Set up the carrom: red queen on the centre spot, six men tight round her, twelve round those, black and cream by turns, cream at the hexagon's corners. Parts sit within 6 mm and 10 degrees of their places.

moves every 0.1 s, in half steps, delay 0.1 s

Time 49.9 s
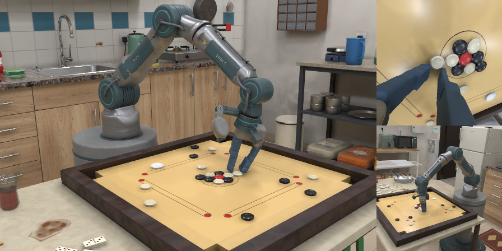C516 R529616529475596509403476491021e485505577

R500496502
R499488504
R499472506
R487464514498502500500
R471468522500506500500
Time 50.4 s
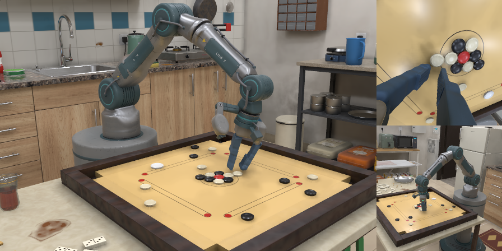C516 R529614529475596509403476491021e484504578

R445480538500512500500
R421490552500518500500
R409494562500522500500
R414496557500520502500
R434498544500516502500
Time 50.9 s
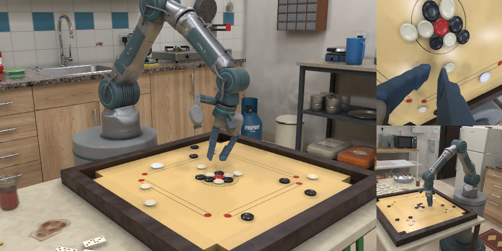C516 R512610541477597512403476504021e473492584

R458498530502510502500
R477498517502506500500
hold
hold
hold
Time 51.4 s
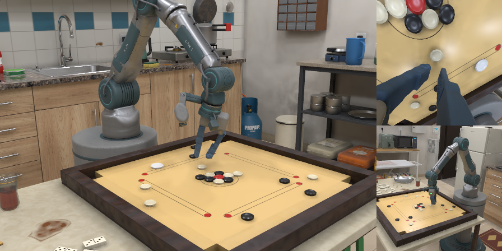C516 R504610546477596514404476511021e467487588

hold
R496518502500496500500
R494536500500492500500
R496534496500492500500
R496514488
